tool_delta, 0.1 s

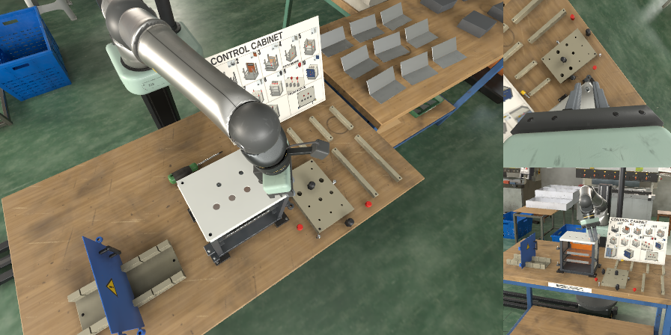R 94 510 228, 37 93 -1, -2 0 -100, 21. Base. Camera 750, 2 88 47, 100 -2 0

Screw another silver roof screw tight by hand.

R500500501506500484500
